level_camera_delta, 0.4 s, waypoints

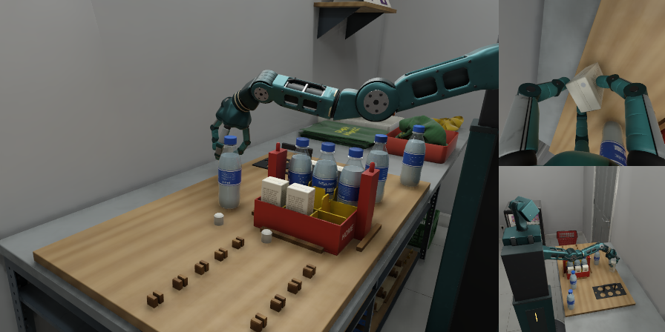R -65 320 1054, -28 95 16, 66 31 -68, 45, tips 0 -30 153, 30 17 153, -25 14 153. Base. Camera 434, 1 32 95, 100 -3 0

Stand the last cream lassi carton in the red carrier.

R500500500500500500455t500532484i462478477m535479476 B500500500
